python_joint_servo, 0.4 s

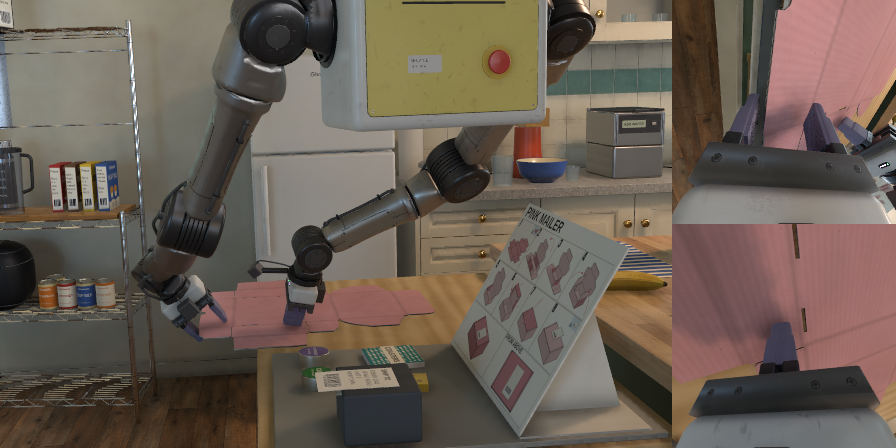R joints 45 -3 -100 62 27 -54 8, 451 126 21, 37 17 -91, 92 -17 34, 0. L joints 23 18 -8 47 63 -70 -27, 531 291 6, 17 -61 -77, -14 -79 59, 56. Torso joints 575. Base. Camera -1168 486 506, 95 -27 -17, -28 -96 -3
right.servo_j([0.792, -0.059, -1.738, 1.077, 0.473, -0.938, 0.133])
right.gripper.move(0.000)
left.servo_j([0.409, 0.322, -0.143, 0.815, 1.105, -1.219, -0.477])
left.gripper.move(0.056)
torso.move(0.575)
base.move(0.000, 0.000, 0.000)

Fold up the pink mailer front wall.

right.servo_j([0.789, -0.061, -1.738, 1.071, 0.472, -0.934, 0.132])
right.gripper.move(0.001)
left.servo_j([0.367, 0.331, -0.152, 0.964, 1.078, -1.253, -0.364])
left.gripper.move(0.026)
